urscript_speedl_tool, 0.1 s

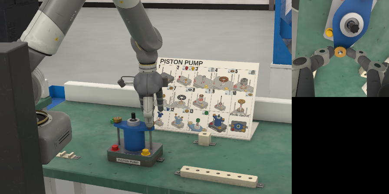R -10 596 1556, 0 100 0, 9 0 100, 23, tips 0 -25 175, 30 111 167, 0 22 177, -30 112 166. Base. Camera 745, -1 31 95, 100 4 0

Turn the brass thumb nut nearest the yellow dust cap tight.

speedl(in_tool([0.007, 0.001, -0.002, 0.00, 0.00, 1.01]), a=5)
rq_move(241)
set_thumb([0.000, 0.010, -0.010])
set_index([0.000, -0.025, 0.018])
set_middle([0.000, -0.019, -0.018])
set_ring([0.000, -0.025, 0.017])
set_base([0.000, 0.000, 0.00])
